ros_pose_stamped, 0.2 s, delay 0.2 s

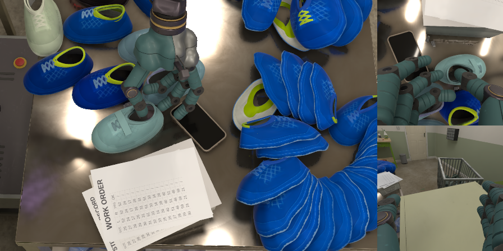R 691 -45 1171, 49 82 -29, 87 -50 6, 202, tips 0 -119 232, 37 116 235, 0 116 235, -37 116 235. L 241 680 880, 42 -5 -91, 33 -92 20, 27, tips 0 51 232, 37 -34 235, 0 -4 229, -37 24 197. Camera 934 701 2321, -40 3 -91, -1 100 4
right_pose: {position: {x: 0.6915, y: -0.0454, z: 1.1714}, orientation: {x: -0.686, y: -0.419, z: -0.527, w: 0.277}}
right_gripper: {position: 0.2017}
right_thumb: {thumb_x: 0.0000, thumb_y: -0.1190, thumb_z: 0.2321}
right_index: {index_x: 0.0368, index_y: 0.1163, index_z: 0.2347}
right_middle: {middle_x: 0.0000, middle_y: 0.1163, middle_z: 0.2347}
right_ring: {ring_x: -0.0368, ring_y: 0.1163, ring_z: 0.2347}
left_pose: {position: {x: 0.2414, y: 0.6796, z: 0.8801}, orientation: {x: 0.959, y: 0.185, z: 0.204, w: 0.067}}
left_gripper: {position: 0.0269}
left_thumb: {thumb_x: 0.0000, thumb_y: 0.0515, thumb_z: 0.2323}
left_index: {index_x: 0.0368, index_y: -0.0336, index_z: 0.2346}
left_middle: {middle_x: 0.0000, middle_y: -0.0037, middle_z: 0.2290}
left_ring: {ring_x: -0.0368, ring_y: 0.0242, ring_z: 0.1968}

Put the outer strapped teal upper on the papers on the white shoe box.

right_pose: {position: {x: 0.6914, y: -0.0459, z: 1.1713}, orientation: {x: -0.685, y: -0.418, z: -0.528, w: 0.277}}
left_pose: {position: {x: 0.2422, y: 0.6754, z: 0.8844}, orientation: {x: 0.959, y: 0.185, z: 0.203, w: 0.068}}
left_gripper: {position: 0.0267}
left_thumb: {thumb_x: 0.0000, thumb_y: 0.0516, thumb_z: 0.2322}
left_index: {index_x: 0.0369, index_y: -0.0337, index_z: 0.2346}
left_middle: {middle_x: 0.0000, middle_y: -0.0035, middle_z: 0.2286}
left_ring: {ring_x: -0.0369, ring_y: 0.0243, ring_z: 0.1967}
